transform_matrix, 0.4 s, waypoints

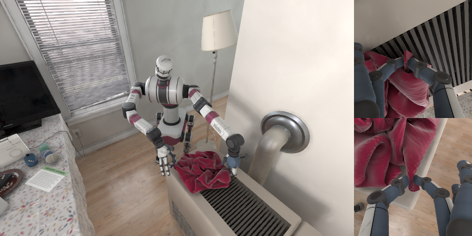R 800 177 779, 26 53 -81, 94 -34 8, 2, tips 0 -14 145, 23 80 144, 0 5 147, -23 80 144. L 805 533 772, 14 5 -99, 95 27 15, 0, tips 0 -1 141, 23 -88 141, 0 -18 146, -23 -90 139. Camera 1455 346 1615, -80 -16 -57, -18 98 -3
right matrix: 0.235 0.937 0.261 0.800 0.779 -0.341 0.525 0.177 0.581 0.080 -0.810 0.779; gripper: 0.002; thumb: 0.000 -0.014 0.145; index: 0.023 0.080 0.144; middle: 0.000 0.005 0.147; ring: -0.023 0.080 0.144
left matrix: -0.277 0.951 0.140 0.805 0.961 0.273 0.052 0.533 0.011 0.148 -0.989 0.772; gripper: 0.000; thumb: 0.000 -0.001 0.141; index: 0.023 -0.088 0.141; middle: 0.000 -0.018 0.146; ring: -0.023 -0.090 0.139

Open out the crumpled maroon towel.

right matrix: 0.219 0.943 0.250 0.776 0.801 -0.320 0.506 0.157 0.557 0.089 -0.825 0.827; gripper: 0.000; thumb: 0.000 0.003 0.138; index: 0.023 0.077 0.145; middle: 0.000 -0.019 0.133; ring: -0.023 0.077 0.145
left matrix: -0.023 0.981 0.195 0.815 0.994 0.002 0.108 0.537 0.106 0.196 -0.975 0.817; thumb: 0.000 -0.021 0.128; index: 0.023 -0.084 0.143; middle: 0.000 0.023 0.121; ring: -0.023 -0.080 0.144
